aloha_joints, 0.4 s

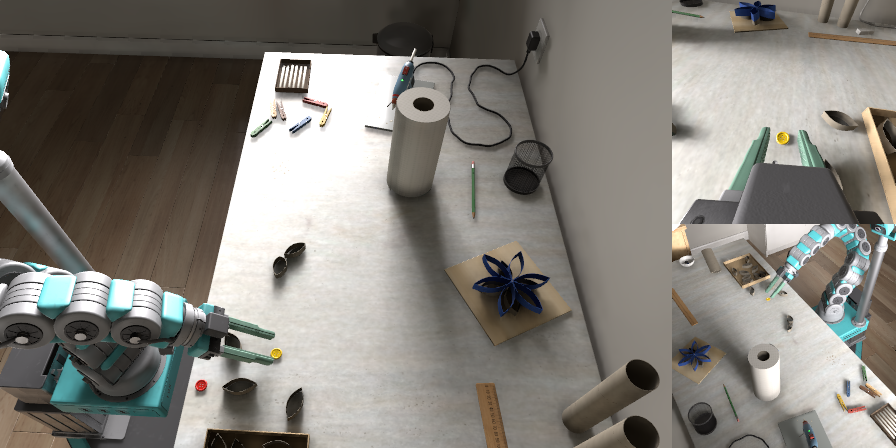R joints 26 -11 30 35 -61 14 18, 427 -61 60, 77 6 -63, 7 -100 0, 37. Torso joints 215. Camera 568 -392 895, -3 59 -81, 100 5 0
[0.460, -0.188, 0.521, 0.616, -1.056, 0.237, 0.315, 0.46, 0.215]

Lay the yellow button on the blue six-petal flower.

[0.463, -0.183, 0.508, 0.620, -1.057, 0.224, 0.324, 0.46, 0.215]
